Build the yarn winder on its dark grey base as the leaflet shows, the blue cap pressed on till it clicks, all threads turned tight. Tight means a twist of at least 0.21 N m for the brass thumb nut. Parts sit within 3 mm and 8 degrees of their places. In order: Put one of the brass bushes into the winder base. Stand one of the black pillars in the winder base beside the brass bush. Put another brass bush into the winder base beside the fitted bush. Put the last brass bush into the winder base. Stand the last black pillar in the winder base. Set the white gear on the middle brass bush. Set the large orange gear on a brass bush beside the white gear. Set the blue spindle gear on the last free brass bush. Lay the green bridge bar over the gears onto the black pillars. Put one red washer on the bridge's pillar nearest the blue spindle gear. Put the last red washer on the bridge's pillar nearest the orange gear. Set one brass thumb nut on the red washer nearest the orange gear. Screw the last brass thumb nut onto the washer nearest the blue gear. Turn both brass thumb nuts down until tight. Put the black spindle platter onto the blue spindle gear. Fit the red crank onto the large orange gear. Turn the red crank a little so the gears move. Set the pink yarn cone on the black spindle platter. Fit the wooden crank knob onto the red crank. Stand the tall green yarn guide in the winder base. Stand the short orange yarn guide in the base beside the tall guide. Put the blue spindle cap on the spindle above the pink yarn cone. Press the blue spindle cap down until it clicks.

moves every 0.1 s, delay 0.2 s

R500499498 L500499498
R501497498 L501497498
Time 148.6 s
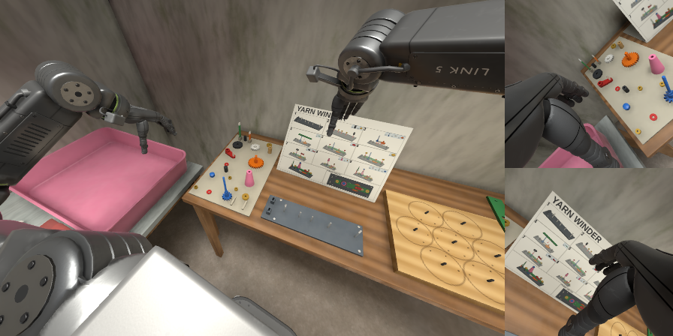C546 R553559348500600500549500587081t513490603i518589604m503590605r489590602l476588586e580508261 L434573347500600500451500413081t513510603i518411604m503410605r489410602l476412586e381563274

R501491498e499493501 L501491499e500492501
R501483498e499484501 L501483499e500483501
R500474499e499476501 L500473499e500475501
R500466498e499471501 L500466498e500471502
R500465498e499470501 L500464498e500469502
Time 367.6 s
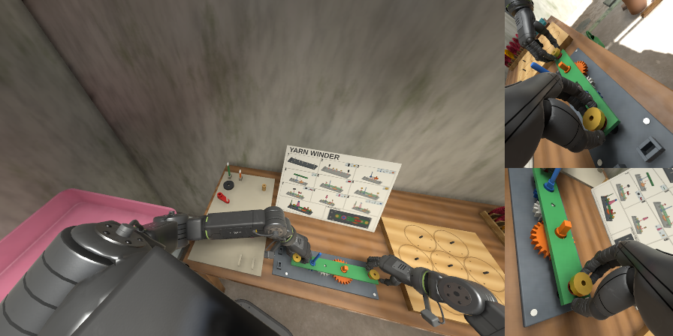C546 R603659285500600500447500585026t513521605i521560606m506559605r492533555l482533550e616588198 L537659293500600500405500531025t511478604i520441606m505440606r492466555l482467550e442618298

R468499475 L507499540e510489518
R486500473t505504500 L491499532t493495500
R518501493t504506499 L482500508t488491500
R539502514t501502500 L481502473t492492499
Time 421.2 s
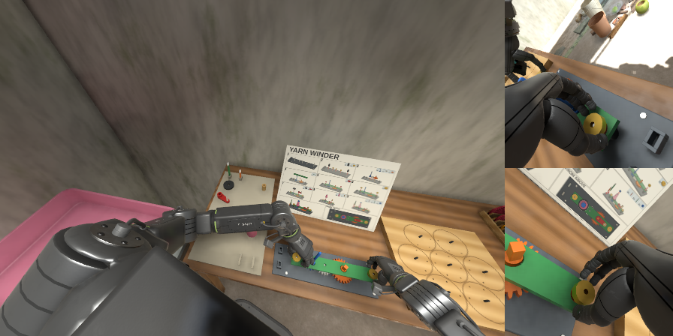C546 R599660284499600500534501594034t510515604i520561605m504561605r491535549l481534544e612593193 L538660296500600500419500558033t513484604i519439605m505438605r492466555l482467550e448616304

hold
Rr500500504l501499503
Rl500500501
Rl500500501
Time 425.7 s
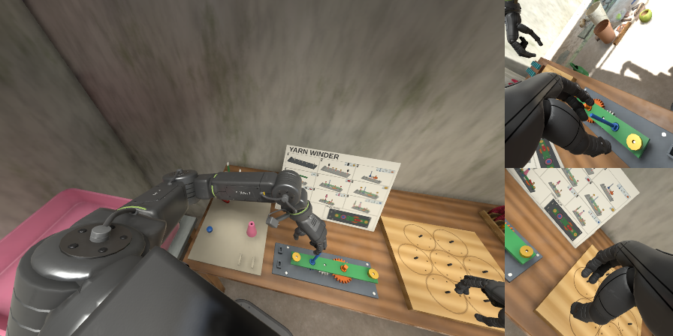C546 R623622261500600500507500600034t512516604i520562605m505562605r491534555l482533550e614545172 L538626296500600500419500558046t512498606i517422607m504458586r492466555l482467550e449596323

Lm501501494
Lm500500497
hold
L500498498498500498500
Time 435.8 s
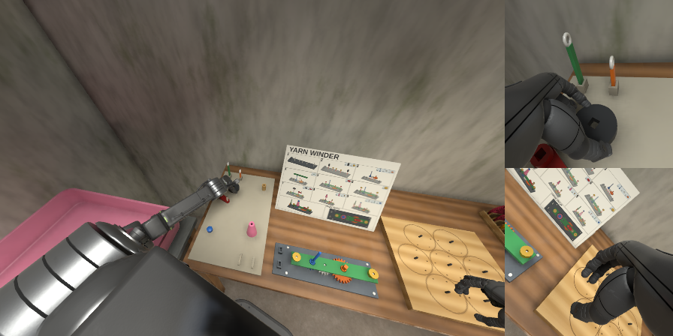C546 R623622261500600500507500600034t512516604i520562605m505562605r491534555l482533550e615545172 L479663374543589516534501406035t513494605i513431605m505462553r492465548l482465543e417613289

L547476448499523499500
L547476447499523499500
L547476447500524500500
L548476447500524500500
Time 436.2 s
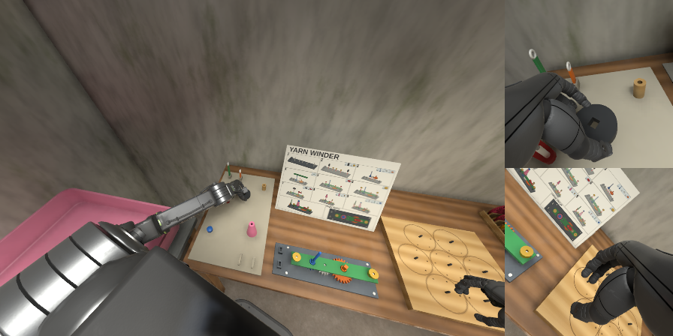C546 R623622261500600500507500600034t512516604i520562605m505562605r491534555l482533550e615545172 L494656359546589505511501401035t513494605i513431605m505462553r491465547l482465543e414611289

L548477447500524500500e508501510
L548477448499523499500e513503511
L548478448499523499500e517505511
L548479447499523499500e523508511
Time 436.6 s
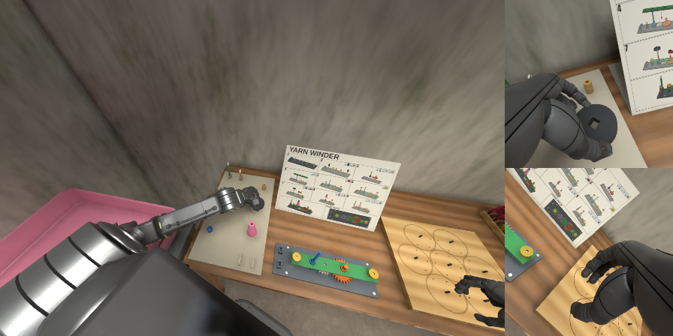C546 R623622261500600500507500600034t512516604i520562605m505562605r491534555l482533550e615545172 L509649342546589494486501401035t513494605i513431605m505462553r491465547l482465543e416612291

L548479447500523499500e527510511
L549479447500523499500e532511511
L549480447500523500500
L549480447500523500500
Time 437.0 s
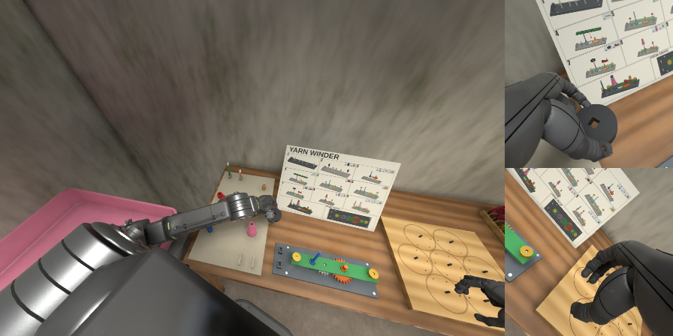C546 R623622261500600500507500600034t512516604i520562605m505562605r491534555l482533550e615545172 L524642326543589483463500407035t513494605i513431605m505462553r491465547l482465543e424614294

L549481447499523500500
L545482450499524499500
L540485456499524499500
L534492462500521499500
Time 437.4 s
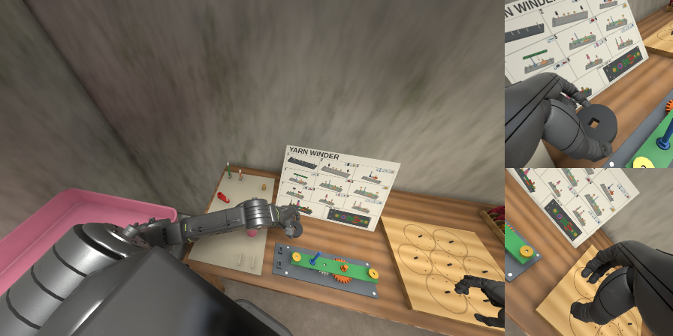C546 R623622261500600500507500600034t512516604i520562605m505562605r491534555l482533550e615545172 L539637309538589473442500419035t513494605i513431605m505462553r491465547l482465543e437618297

L528500468
L521506475500507500500
hold
L505503492
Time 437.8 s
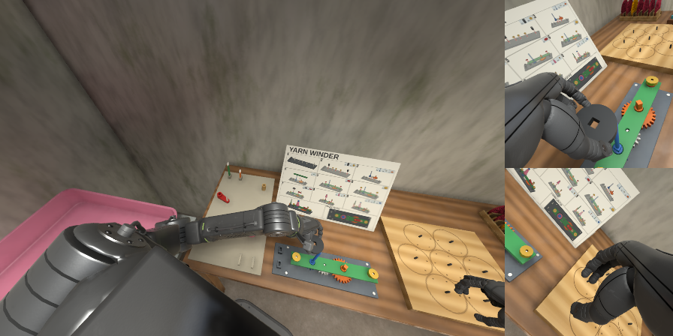C546 R623622261500600500507500600034t512516604i520562605m505562605r491534555l482533550e614545172 L549634297532588466427500432035t513494605i513431605m505462553r491465547l482465543e447620298

hold
hold
hold
hold
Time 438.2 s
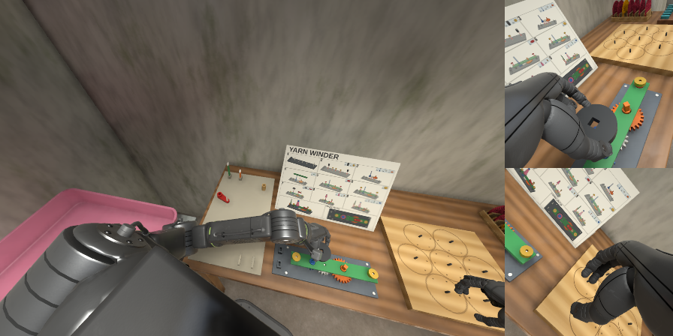C546 R623622261500600500507500600034t512516604i520562605m505562605r491534555l482533550e614545172 L552636294531588465426500433035t513494605i513431605m505462553r491465547l482465543e448621297

L499501500
L498503500500501500500
L498505500
L498506500
L498506500
L499506500
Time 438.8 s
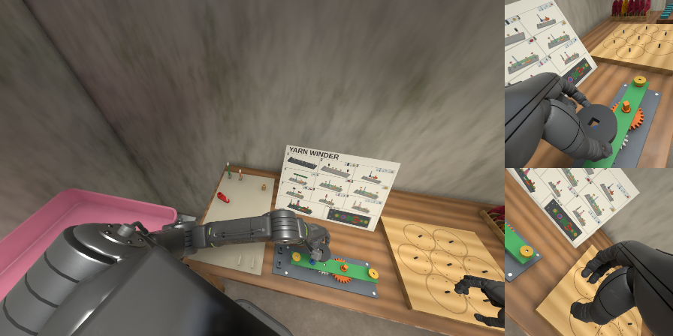C546 R623622261500600500507500600034t512516604i520562605m505562605r491534555l482533550e614545172 L552637294531589465425500434035t513494605i513431605m505462553r491465547l482465543e448621297

L499506500
L499505499
hold
hold
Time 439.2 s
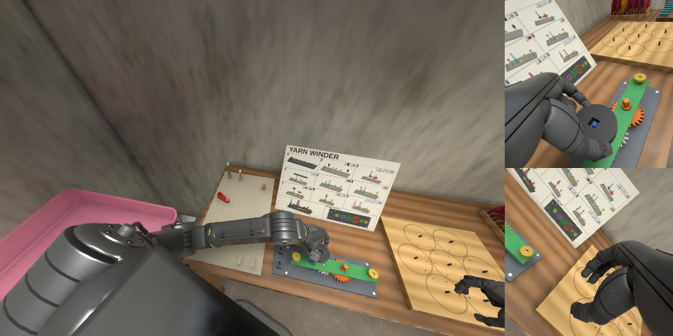C546 R623622261500600500507500600034t512516604i520562605m505562605r491534555l482533550e614545172 L552639294531589465425500434035t513494605i513431605m505462553r491465547l482465543e447621296

L498501500
hold
L499500500
hold
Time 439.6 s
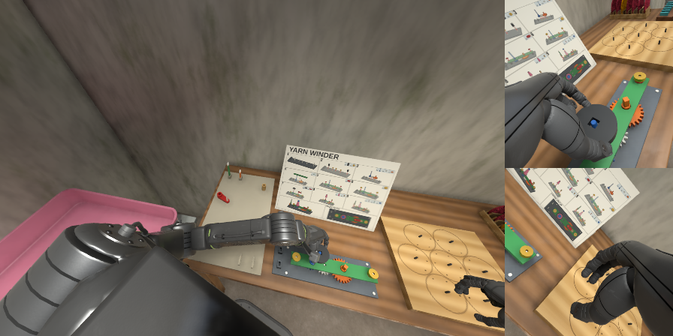C546 R623622261500600500507500600034t512516604i520562605m505562605r491534555l482533550e614545172 L552640294531589465425500434035t513494605i513431605m505462553r491465547l482465543e447621296

L499500499
L499507499
L498515499
L498523500e495501496
L498527500e495502495
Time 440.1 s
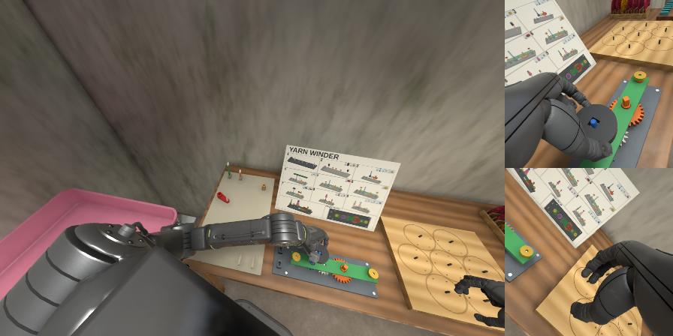C546 R623622261500600500507500600034t512516604i520562605m505562605r491534555l482533550e614545172 L552641294531589465425500434035t513494605i513431605m505462553r491465547l482465543e447621295

L499528500e496502495
L499529499e497503493
L499527499e498503493
L498525499500499500500e498503493
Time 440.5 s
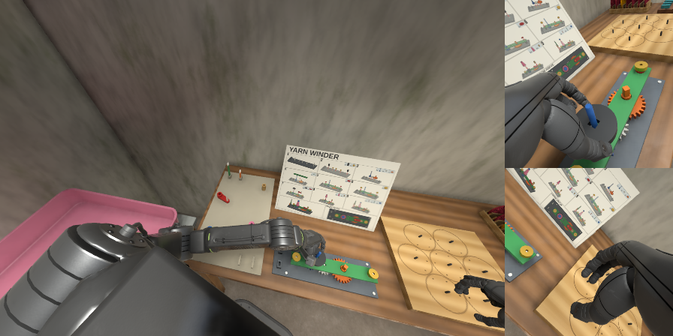C546 R623622261500600500507500600034t512516604i520562605m505562605r491534555l482533550e614545172 L552650294531588465425500434035t513494605i513431605m505462553r491465547l482465543e445622294

L498517499t503477497r500499499
hold
L499503500
hold
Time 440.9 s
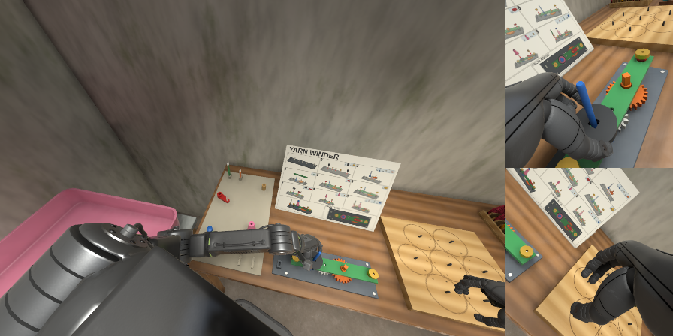C546 R623622261500600500507500600034t512516604i520562605m505562605r491534555l482533550e614545172 L552657294531589465426500433035t514494605i513431605m505462553r491464547l482465543e445623292

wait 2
L499501500
L499503500t500477497
L499505499
L499506499
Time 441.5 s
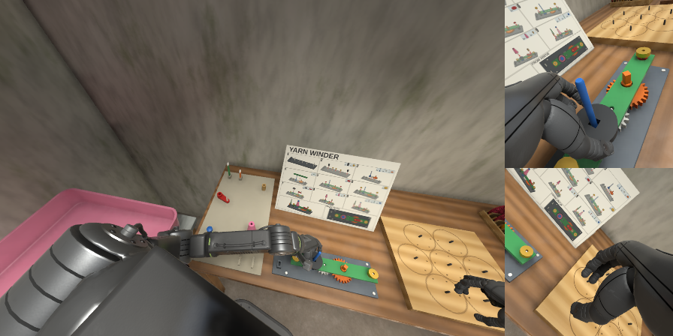C546 R623622261500600500507500600034t512516604i520562605m505562605r491534555l482533550e614545172 L552657294531589465426500433035t515494605i513431605m505462553r491464547l482465542e445623292

L498507499
L498508500
L498506500
L499504500
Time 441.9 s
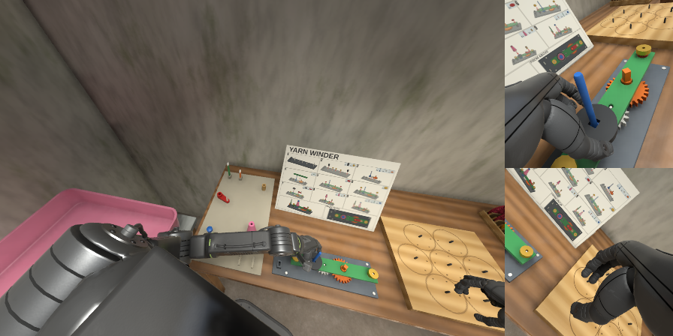C546 R623622261500600500507500600034t512516604i520562605m505562605r491534555l482533550e614545172 L552659294531589465426500433034t514493605i513431605m505462553r491464547l482465542e445623291

hold
hold
hold
L499500500500501500500t500488499i501511499
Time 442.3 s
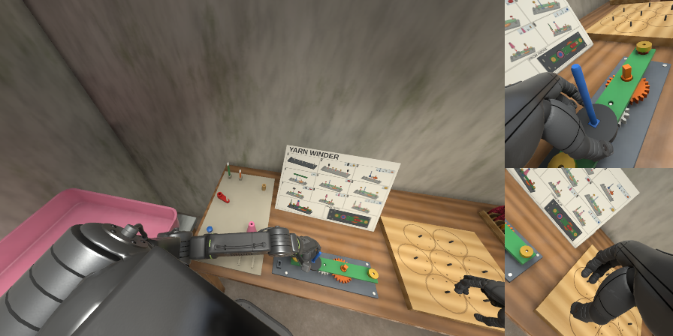C546 R623622261500600500507500600034t512516604i520562605m505562605r491534555l482533550e615545172 L552660294531588465426500433034t514494605i513431605m505462553r491464547l482465542e445623291

Lt499500500i500501500
Lt500501500i500499500
Lt500501500i500498500
Lt500501500i500498500
Lt500502500i500498500
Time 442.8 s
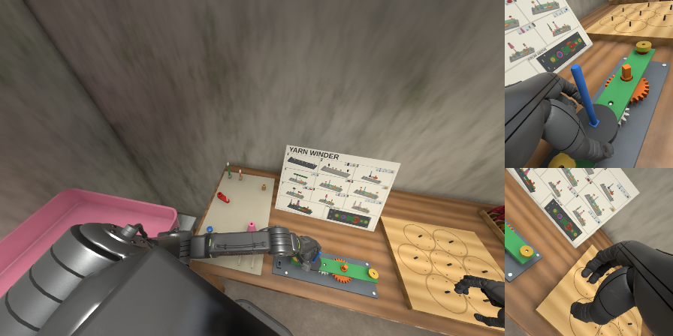C546 R623622261500600500507500600034t512516604i520562605m505562605r491534555l482533550e615545172 L552660294531588465425500434038t514496604i513429605m505462553r491464547l482465542e445623291

Lt499504500i500494500m500501503r500501503l500501503
Lt499503500i500495500m500500505
Lt499501500m500500505r500502506l501502505
Lm500500505r500501503l500500503
L499493499m500501504l500500502
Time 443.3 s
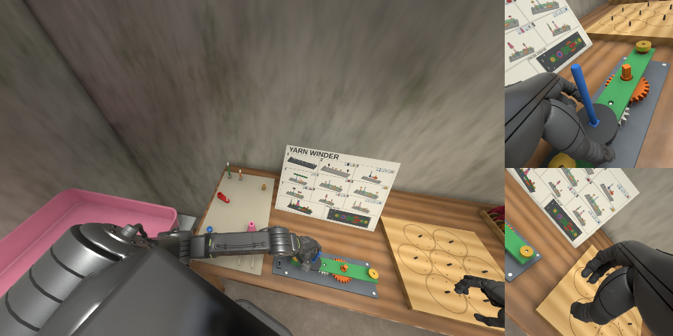C546 R623622261500600500507500600034t512516604i520562605m505562605r491534555l482533550e614545172 L552660294531589465425500434044t513499604i513423605m505462557r491465550l482466546e445623291

L499481499m500501504r500500502l500500501
L499464500l500500501
L499447500
L499439500r500500502l500500501
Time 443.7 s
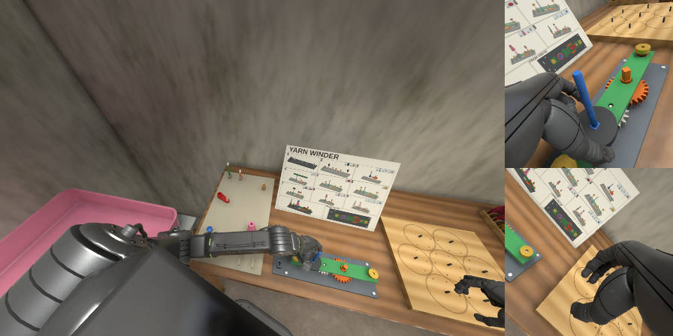C546 R623622261500600500507500600034t512516604i520562605m505562605r491534555l482533550e614545172 L552656294531589465425500434043t513499604i513423605m505464562r492466553l482466548e445623292

L498440499
L498453499
L498471499
hold
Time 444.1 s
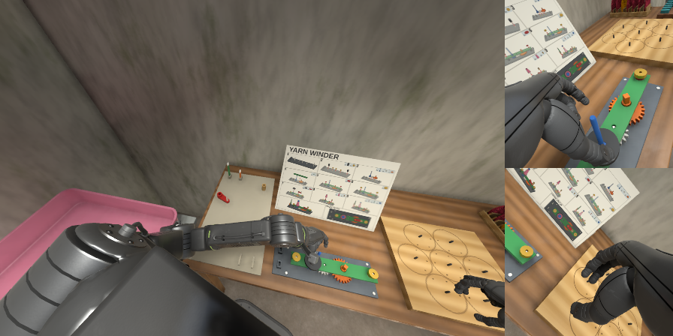C546 R623622261500600500507500600034t512516604i520562605m505562605r491534555l482533550e614545172 L552638294531589465425500434043t513499604i513423605m505464562r492466555l481466549e447621296

hold
hold
hold
hold
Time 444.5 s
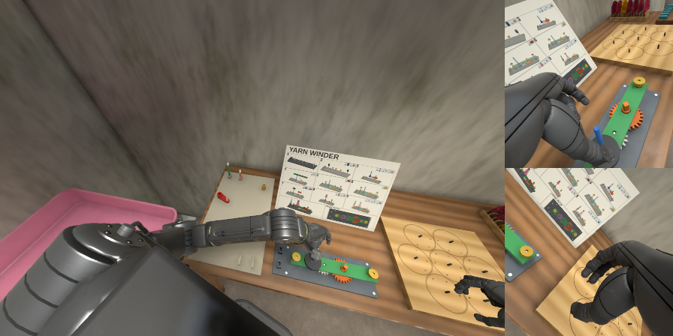C546 R623622261500600500507500600034t512516604i520562605m505562605r491534555l482533550e614545172 L552635294531589465425500434043t513499604i513423605m505464562r492466555l481466549e448620297

Lt500501500i501498500m500500503
Lt500505500i503494500m499496519
Lt500509500i505490500m499476537
Lt500510499i505490499m500456537
Li503495499m501456522
Li503498499m501469506
